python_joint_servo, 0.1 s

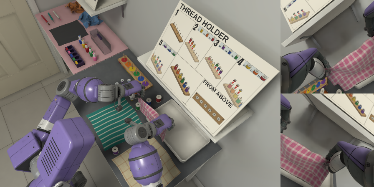R joints 154 35 -74 100 -121 91 -117, 656 -100 198, 34 -1 -94, 94 -5 34, 1, tips 16 41 123, 21 57 124, 4 58 124, -13 54 121. L joints 148 35 -66 99 57 -90 55, 665 99 200, 34 -2 -94, -94 4 -34, 0, tips 15 -42 122, 21 -56 125, 5 -59 124, -12 -55 122. Torso joints 125. Base. Camera 311 -367 1081, 34 45 -83, 79 -61 0
right.servo_j([2.694, 0.610, -1.298, 1.753, -2.115, 1.580, -2.037])
right.gripper.move(0.001)
right.move_thumb(0.016, 0.041, 0.123)
right.move_index(0.021, 0.057, 0.124)
right.move_middle(0.004, 0.058, 0.124)
right.move_ring(-0.013, 0.054, 0.121)
left.servo_j([2.584, 0.606, -1.155, 1.722, 0.993, -1.562, 0.956])
left.gripper.move(0.000)
left.move_thumb(0.015, -0.042, 0.122)
left.move_index(0.021, -0.056, 0.125)
left.move_middle(0.005, -0.059, 0.124)
left.move_ring(-0.012, -0.055, 0.122)
torso.move(0.125)
base.move(0.000, 0.000, 0.000)

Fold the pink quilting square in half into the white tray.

right.servo_j([2.693, 0.611, -1.298, 1.752, -2.115, 1.579, -2.037])
right.gripper.move(0.000)
right.move_thumb(0.016, 0.042, 0.122)
right.move_index(0.021, 0.056, 0.124)
right.move_middle(0.004, 0.059, 0.124)
left.servo_j([2.584, 0.605, -1.155, 1.721, 0.992, -1.562, 0.956])
left.gripper.move(0.001)
left.move_thumb(0.015, -0.044, 0.121)
left.move_index(0.021, -0.054, 0.124)
base.move(0.000, 0.001, 0.000)
